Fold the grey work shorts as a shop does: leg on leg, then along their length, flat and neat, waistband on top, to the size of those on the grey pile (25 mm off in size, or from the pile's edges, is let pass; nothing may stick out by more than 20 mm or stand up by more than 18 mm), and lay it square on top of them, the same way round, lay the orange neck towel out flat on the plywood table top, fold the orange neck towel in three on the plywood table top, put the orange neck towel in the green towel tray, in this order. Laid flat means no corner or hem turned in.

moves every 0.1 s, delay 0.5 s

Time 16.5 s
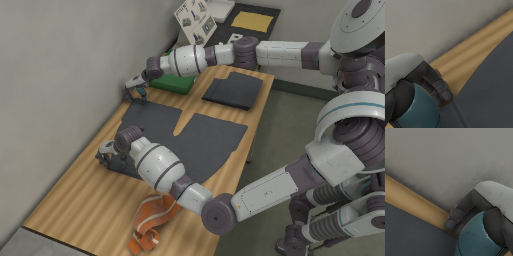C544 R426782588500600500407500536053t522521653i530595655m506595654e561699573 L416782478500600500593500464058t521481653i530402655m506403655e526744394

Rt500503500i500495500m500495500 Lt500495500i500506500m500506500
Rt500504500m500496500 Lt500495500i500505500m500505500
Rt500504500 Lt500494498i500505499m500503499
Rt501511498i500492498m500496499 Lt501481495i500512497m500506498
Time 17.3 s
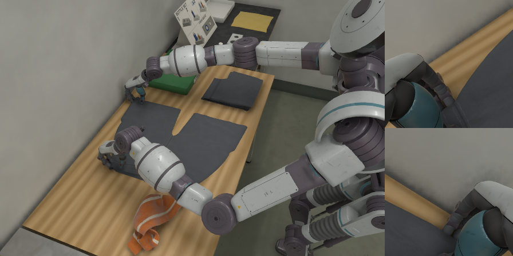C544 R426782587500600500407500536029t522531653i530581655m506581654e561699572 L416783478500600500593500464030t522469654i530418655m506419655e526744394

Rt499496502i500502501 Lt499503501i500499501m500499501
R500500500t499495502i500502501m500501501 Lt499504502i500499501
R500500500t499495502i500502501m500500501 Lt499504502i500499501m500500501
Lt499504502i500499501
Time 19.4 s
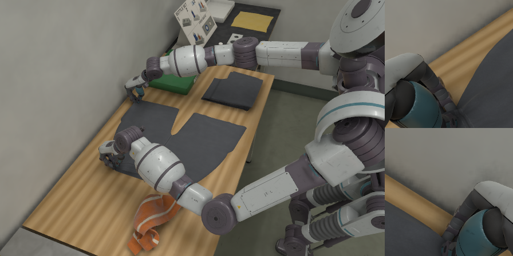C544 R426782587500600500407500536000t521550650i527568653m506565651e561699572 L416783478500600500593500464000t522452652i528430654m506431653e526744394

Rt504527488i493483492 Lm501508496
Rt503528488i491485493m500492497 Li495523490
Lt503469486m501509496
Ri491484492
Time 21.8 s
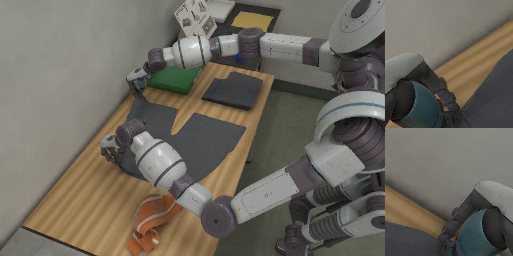C544 R430769586500600500407500536000t520551652i532564655m504563653e567693582 L419772477500600500593500464000t523451652i533432655m507436653e525743391

R512483496 L507491497
R514482494 L508490497
R515481493e514488516 L508489497
R517481493 L509490496
R518478493 L510489496
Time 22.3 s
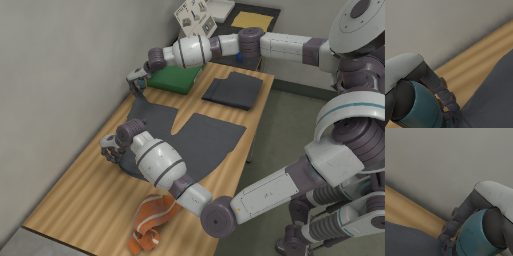C544 R431768585500600500407500536000t520551652i532564655m504563653e569692585 L419771477500600500593500464000t523451652i533432655m507436653e525743390

R521478492 L511489495
R522476491 L512487495
R523476491 L513487495
R524475491e518486516 L513487495
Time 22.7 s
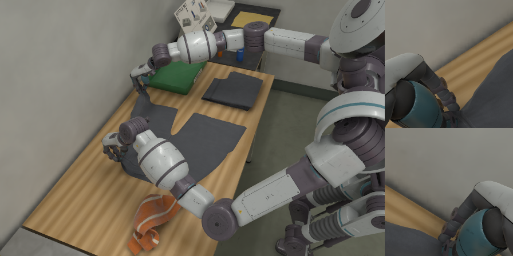C544 R437760583499600500407499536000t520551652i532564655m504563653e575688591 L423767476500600500593500464000t523451652i533432655m507436653e526743388

R525475490 L513487495
R526475489 L514486494
R527476489 L515487494
R528476489 L515487494
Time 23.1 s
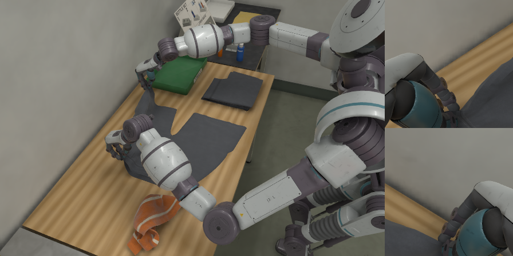C544 R445752580499600500407499536000t520551652i532564655m504563653e581685597 L427762474499600500593501464000t523451652i533432655m507436653e527743386

R528476489e518487512 L515488495
R528478489e517487511 L516489494
R528478489e518488511 L516489494e501498489
R528479488 L515489494
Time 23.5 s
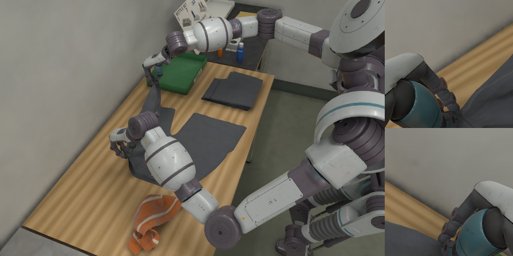C544 R455742576499600500407499536000t520551652i532564655m504563653e589680603 L432757472499600500593501464000t523451652i533432655m507436653e528744382

R527480489 L514488494
R527482489 L514490494
R525484490 L514492495
R524484491e515491507 L513492495
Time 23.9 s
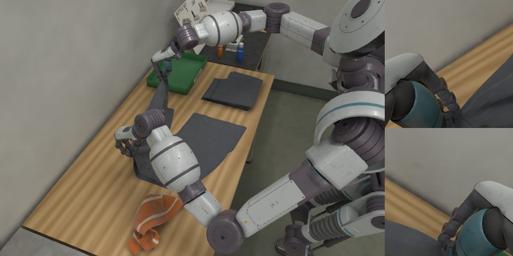C544 R468731571499600500407499536000t520551652i532564655m504563653e599675610 L440752469499600500593501464000t523451652i533432655m507436653e529744377

R522485491e513491506 L513493495
R521487491e512492505 L511493495
R520489491 L510494496
R517490493 L509494496
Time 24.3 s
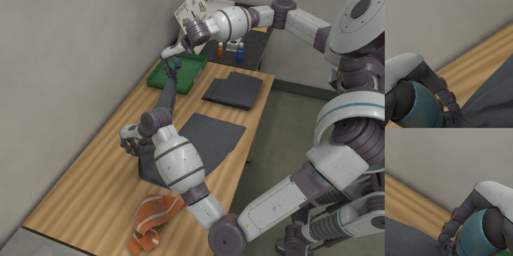C544 R479723566499600500407499536000t520551652i532564655m504563653e606672613 L445747467499600500593501464000t523451652i533432655m507436653e530744374

R515492495 L508496497
R509495496 L505498498
hold
hold
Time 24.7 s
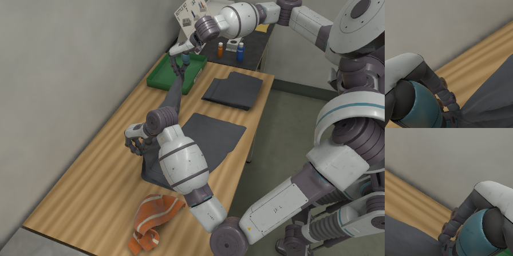C544 R488718562499600500407499536000t520551652i532564655m504563653e611669615 L450744465499600500593501464000t523451652i533432655m507436653e531744371

hold
hold
hold
hold
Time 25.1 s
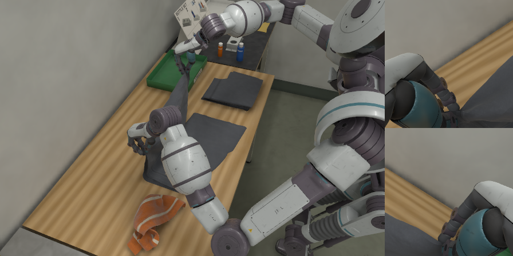C544 R492716561500600500407500536000t520551652i532564655m504563653e614668616 L453743464500600500593500464000t523451652i533432655m507436653e532744370

hold
hold
hold
hold
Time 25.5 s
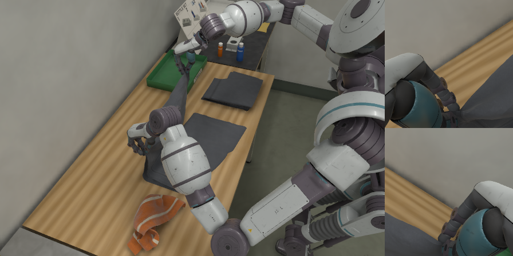C544 R492716561500600500407500536000t520551652i532564655m504563653e613668616 L452743464500600500593500464000t523451652i533432655m507436653e532744370

hold
hold
hold
hold
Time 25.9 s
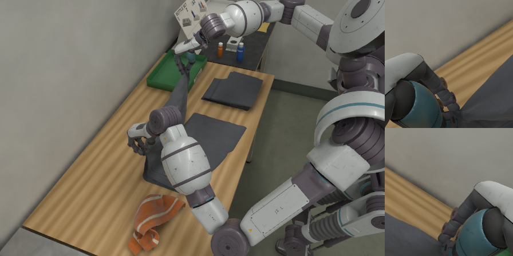C544 R492716561500600500407500536000t520551652i532564655m504563653e613668616 L452743464500600500593500464000t523451652i533432655m507436653e532744370

hold
hold
hold
hold
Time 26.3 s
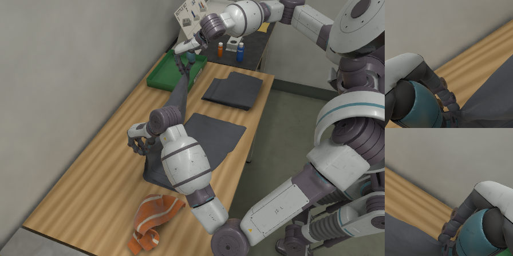C544 R492716561500600500407500536000t520551652i532564655m504563653e613668616 L453743464500600500593500464000t523451652i533432655m507436653e532744370

hold
hold
R506502499 L503501499
R512505497 L507502497
R517508496 L511503495
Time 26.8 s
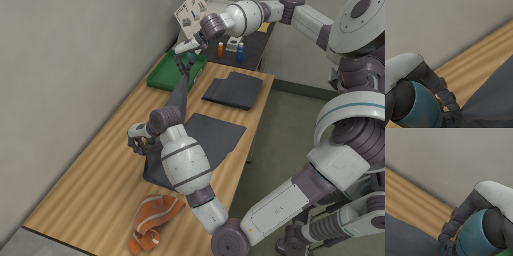C544 R492716561500600500407500536000t520551652i532564655m504563653e613668616 L453743464500600500593500464000t523451652i533432655m507436653e532744370

R519508495 L512504495
R520510494 L512505495
R522512494e515501504 L513506494
R523513494 L514507493
R524513493 L515507493
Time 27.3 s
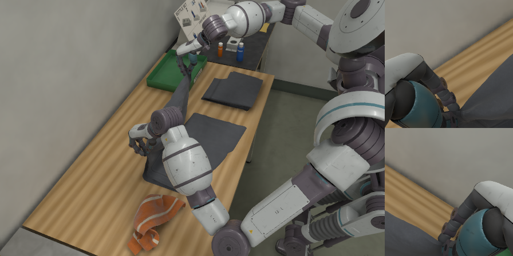C544 R495717560500600500407500536000t520551652i532564655m504563653e615669617 L454744463500600500593500464000t523451652i533432655m507436653e533745370

R526516492 L516509493
R526517491 L516509494
R526518491 L515510494
R525519491e515504503 L515510494
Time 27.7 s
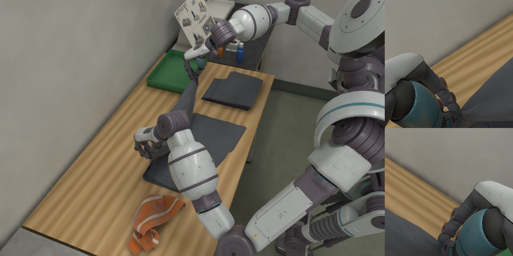C544 R505722558500600500407500536000t520551652i532564655m504563653e622670619 L460746461499600500593501464000t523451652i533432655m507436653e537747365

R525520491 L516511494
R525519490 L516511494
R525520490 L515512494
R524522491 L514513495
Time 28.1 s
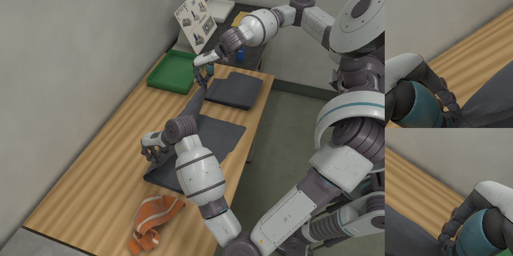C544 R514728555500600500407500536000t520551652i532564655m504563653e628673620 L466750459499600500593501464000t523451652i533432655m507436653e541749362

R521521492 L513513495
R520521492 L512513495
R519520493e510504501 L511512495
R518519493 L511512496
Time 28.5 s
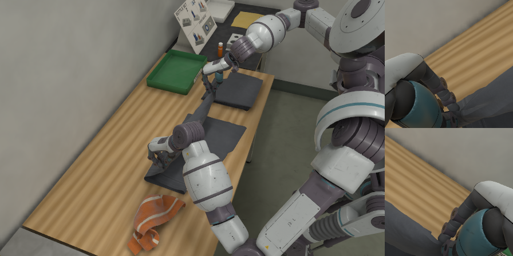C544 R525736551500600500407500536000t520551652i532564655m504563653e633675621 L472754456499600500593501464000t523451652i533432655m507436653e546751357

R516517494 L510510496
R515517495 L509511497500500499500
R512515496 L507509497
R510512496 L505508498
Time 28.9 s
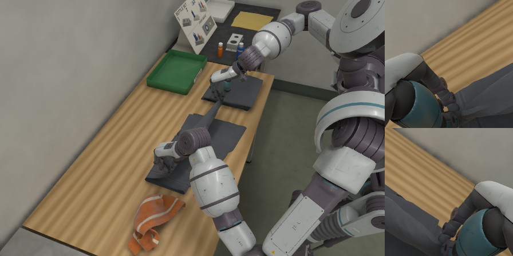C544 R534746547500600500407500536000t520551652i532564655m504563653e639679621 L478760454500600500593500464000t523451652i533432655m507436653e553753352

R506507498 L503505498
R503503499
hold
hold
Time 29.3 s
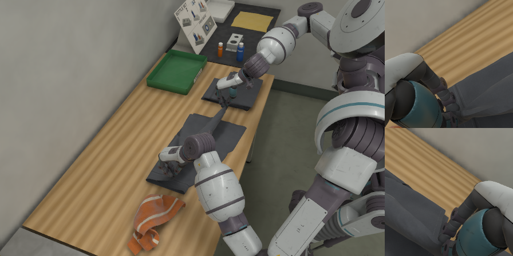C544 R540753545500600500407500536000t520551652i532564655m504563653e642682621 L482764452500600500593500464000t523451652i533432655m507436653e557755350

hold
hold
hold
hold
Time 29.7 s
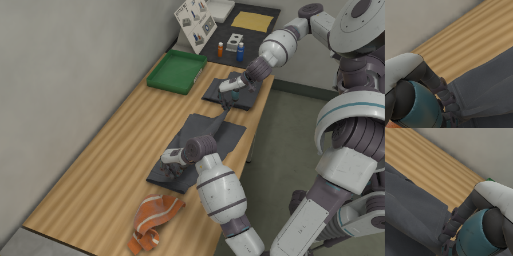C544 R542755544500600500407500536000t520551652i532564655m504563653e643683621 L483766452500600500593500464000t523451652i533432655m507436653e558755349

R504503499 L502502499
R508506498 L504503499
R512510496 L506505498
R513511495 L507505497
R515514495 L508507496
R516515495 L508507496
R517516494e507504500 L508509497
R516516494e505504500 L508509497
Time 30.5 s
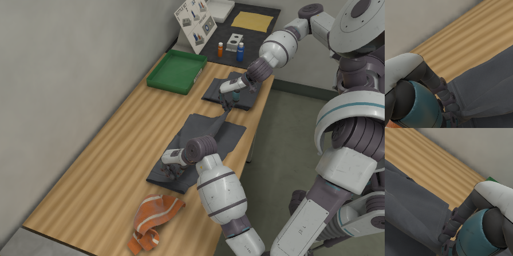C544 R544756543500600500407500536000t520551652i532564655m504563653e644684621 L484767452500600500593500464000t523451652i533432655m507436653e560755348

R510511496 L505506498
hold
hold
hold
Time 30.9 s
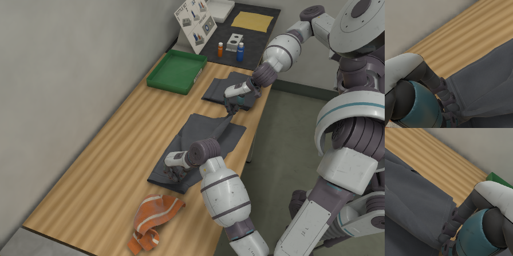C544 R550762541500600500407500536000t520551652i532564655m504563653e647686621 L487770450500600500593500464000t523451652i533432655m507436653e563756346

hold
R501501500 L501501500e500495497
R501502500e501494499 L501502499e503491496
Re500490498 Le507486497
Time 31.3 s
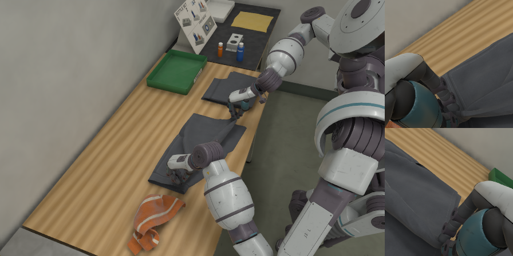C544 R554766540500600500407500536000t520551652i532564655m504563653e648687621 L489772450500600500593500464000t523451652i533432655m507436653e565756345

Re500487497 L500502500e509484498
Re500485496 Le510481499
Re500485496 L500501500e510481499
R501500500e500485496 Le509482499
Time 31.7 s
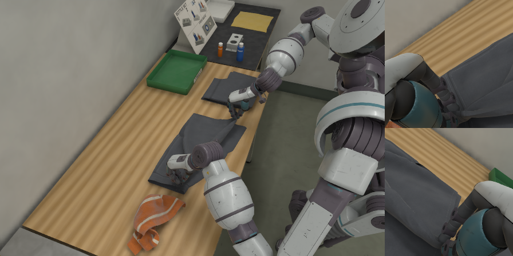C544 R554766540500600500407500536000t520551652i532564655m504563653e648686620 L489772450500600500593500464000t523451652i533432655m507436653e565754344

R500499500e500488496 L500500500e507486499
R500498500e501491497 L500499500e505490499
Re501495499
hold
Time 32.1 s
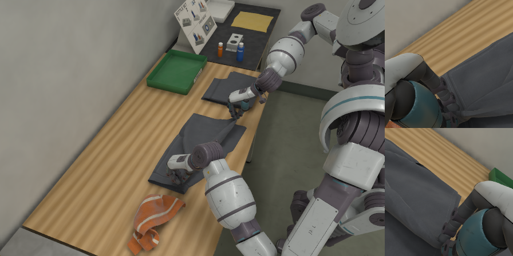C544 R554766540500600500407500536000t520551652i532564655m504563653e648680619 L489772450500600500593500464000t523451652i533432655m507436653e568747343

R500500500
hold
hold
R507506498 L503503498
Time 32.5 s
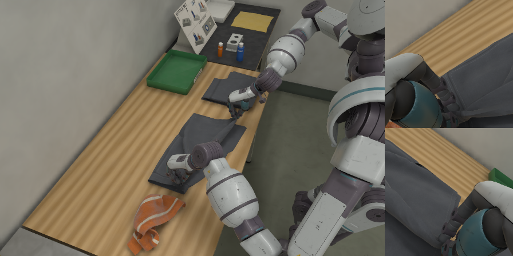C544 R554766540500600500407500536000t520551652i532564655m504563653e648677618 L489772450500600500593500464000t523451652i533432655m507436653e570743343

R513514495 L507507497
R516518494 L509509497
R515517494 L507508497
R513516495 L506508497
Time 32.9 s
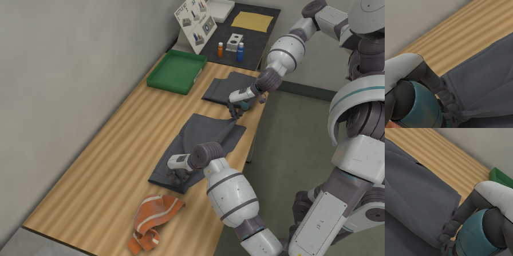C544 R554766540500600500407500536000t520551652i532564655m504563653e647677618 L489772450500600500593500464000t523451652i533432655m507436653e571743343

R512516495 L505508498
R510513496 L504506498
R508511497e500503500 L504506498
R504506498
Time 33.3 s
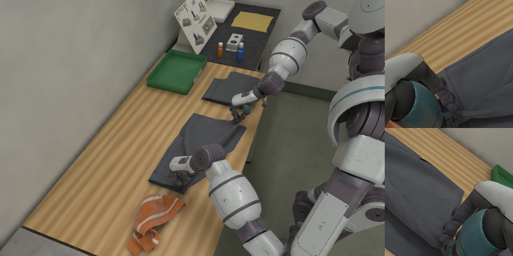C544 R558770538500600500407500536000t520551652i532564655m504563653e649679617 L491774449500600500593500464000t523451652i533432655m507436653e573743342

L501501500
hold
hold
R501500500
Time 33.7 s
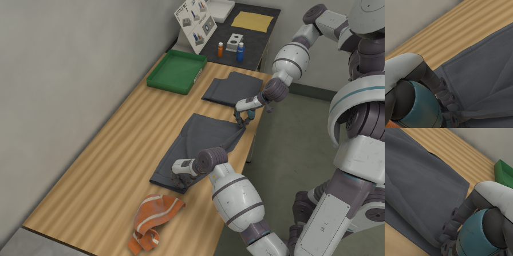C544 R563777536500600500407500536000t520551652i532564655m504563653e650683616 L493778448500600500593500464000t523451652i533432655m507436653e576744340

R500498501 L500499500
R497492502 L498494500
R493485503 L497489501
R490480504 L496485501
R489477504 L495484501
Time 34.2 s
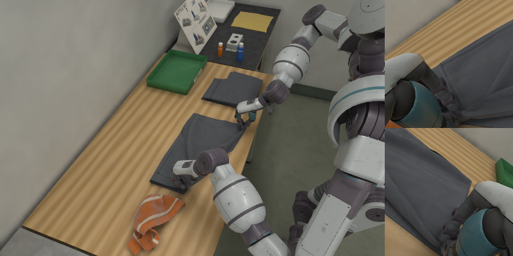C544 R564778536500600500407500536000t520551652i532564655m504563653e650683616 L494778448500600500593500464000t523451652i533432655m507436653e576744340

R487475505 L493481502
R486473505e496486503 L493480503
R484472506e495485503 L492480503
R482471507e495485503 L490480503
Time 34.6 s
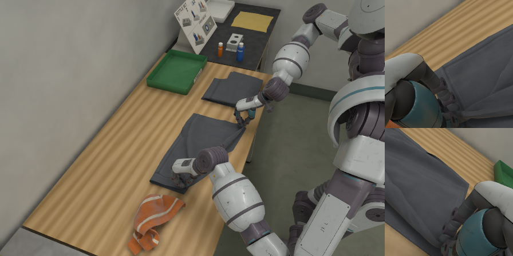C544 R561773537500600500407500536000t520551652i532564655m504563653e650681617 L493775448500600500593500464000t523451652i533432655m507436653e574743341

R480471507e493487502 L489480504
R478470508e493487502 L488480505
R477469509e492487502 L487480505
R476469509e491486502 L485480505
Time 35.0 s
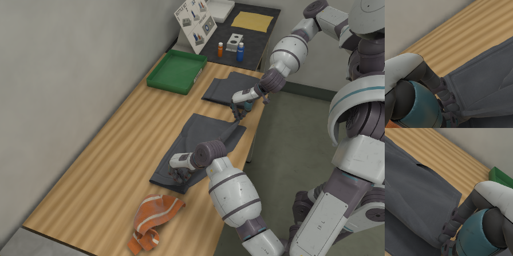C544 R556762539500600500407500536000t520551652i532564655m504563653e649676618 L490767449500600500593500464000t523451652i533432655m507436653e570742343

R474469509 L484481506
R472468510 L481479507
R470468511 L479481508
R469468512 L477481509
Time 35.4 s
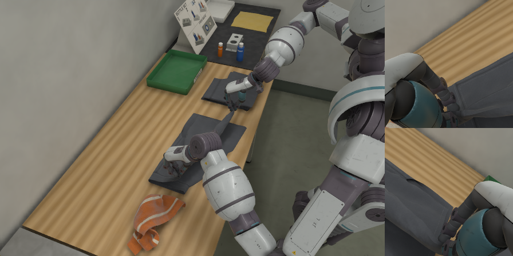C544 R548752542500600500407500536000t520551652i532564655m504563653e647672619 L486760451500600500593500464000t523451652i533432655m507436653e565741345

R468469512e484486499 L476483509
R467473512e482487498 L477487509
R466477513e483490498 L477491509
R466482512e482493497 L477494509500500501500
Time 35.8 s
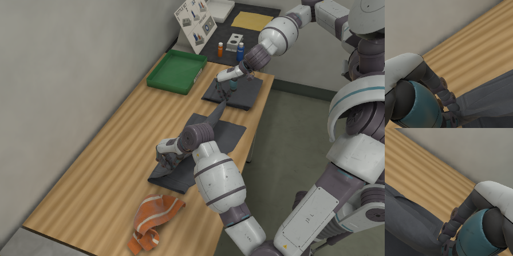C544 R537739546500600500407500536000t520551652i532564655m504563653e642666619 L479752453501600500593500464000t523451652i533432655m507436653e558739350

R467487512e481495496 L477497508
R468491512e482497496 L478500508
R469494512e483499496 L479502508
R469495511e482499495 L479503508
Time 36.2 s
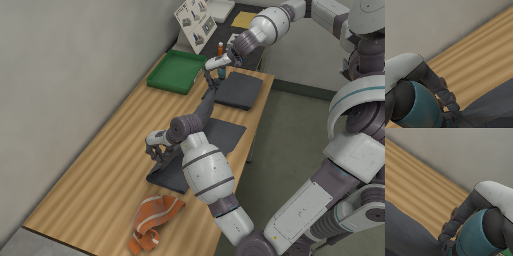C544 R524727551500600500407500536000t520551652i532564655m504563653e636661619 L469745457501600500593499464000t523451652i533432655m507436653e550737357

R470496511e482499495 L480504507
R471497510e483499495 L482505507
R473498510e484500495 L484506506
R475497509e485500495 L485505506
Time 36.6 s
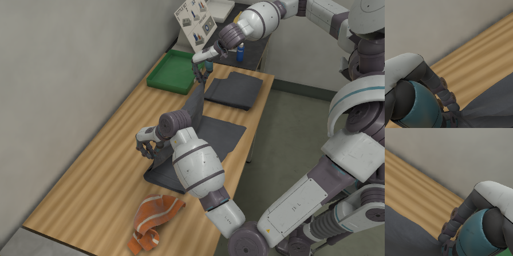C544 R510723555501600500407501536000t520551652i532564655m504563653e628659617 L460745461500600500593499464000t523451652i533432655m507436653e544735363

R478499509e487500495 L486507505
R482500507 L488506504
R489499505 L493503502
hold
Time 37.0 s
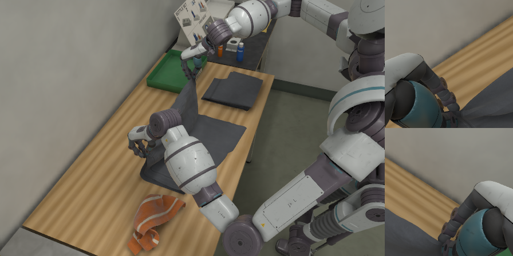C544 R497721560501600500407501536000t520551652i532564655m504563653e619658614 L451747464500600500593500464000t523451652i533432655m507436653e540734369

L501500500
hold
hold
hold
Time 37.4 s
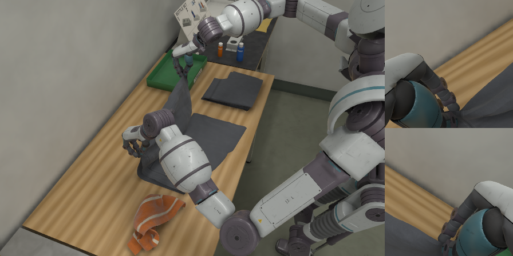C544 R489721563501600500407501536000t520551652i532564655m504563653e614658612 L446749466500600500593500464000t523451652i533432655m507436653e539733372

hold
hold
hold
hold
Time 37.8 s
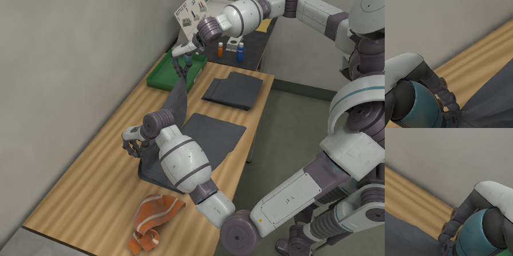C544 R489721563500600500407500536000t520551652i532564655m504563653e614659612 L447749466500600500593500464000t523451652i533432655m507436653e539733372

hold
hold
hold
hold
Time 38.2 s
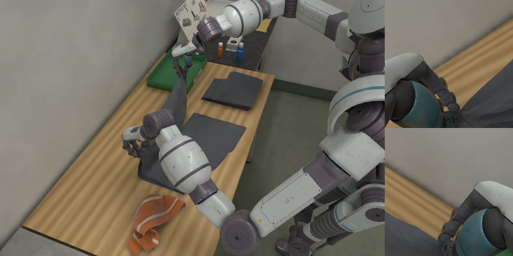C544 R489721563500600500407500536000t520551652i532564655m504563653e614659612 L446749466500600500593500464000t523451652i533432655m507436653e539733372

hold
hold
hold
hold
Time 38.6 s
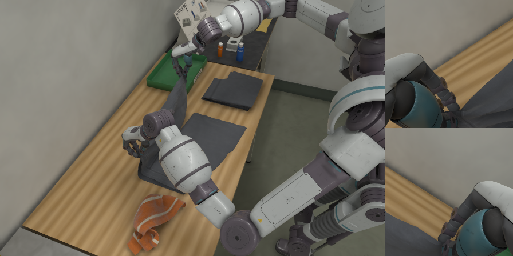C544 R489721563500600500407500536000t520551652i532564655m504563653e614659612 L447749466500600500593500464000t523451652i533432655m507436653e539733372

hold
hold
R505502498 L503501499
R509505496 L506501498
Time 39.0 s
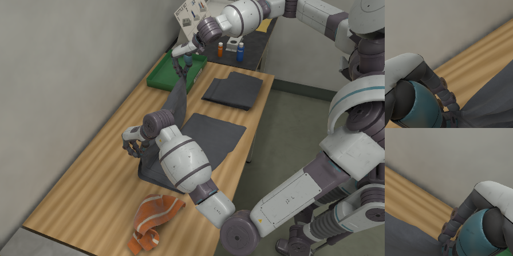C544 R489721563500600500407500536000t520551652i532564655m504563653e614659612 L447749466500600500593500464000t523451652i533432655m507436653e539733372

R513507496 L508502497
R515507496 L508501497
R516509495 L510502496
R517510494 L510503496
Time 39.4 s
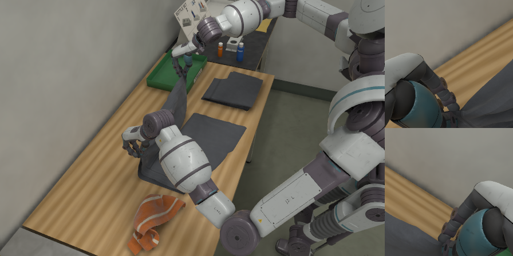C544 R490721563500600500407500536000t520551652i532564655m504563653e614659613 L447750466500600500593500464000t523451652i533432655m507436653e539733372

R518511494 L511504496
R518511494e511501504 L511503496
R519513493 L511504495
R521514492 L512506495
